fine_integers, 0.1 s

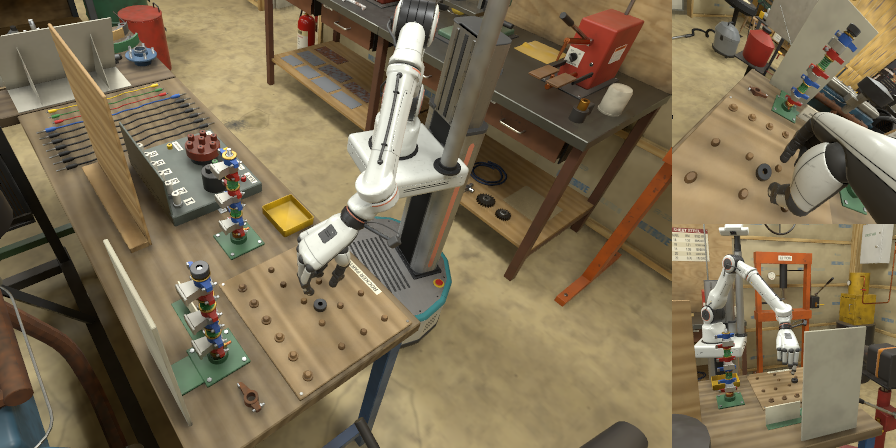R 481 470 74, 0 0 -100, 99 11 0, 24, tips 21 35 176, 21 97 178, 9 62 106, -14 57 94, -31 56 85. Base. Camera 755 1105 983, -30 -64 -71, -93 35 8
48097,47044,7438,-20995,-23354,72,2355,2128,3470,17647,2149,9740,17815,919,6170,10555,-1409,5720,9404,-3070,5593,8452,0,0,0

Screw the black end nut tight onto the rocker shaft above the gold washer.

47848,47462,6636,-20909,-23475,-47,2335,2089,3493,17688,2125,9780,17818,905,6237,10516,-1416,5723,9422,-3041,5595,8454,-11,4,4
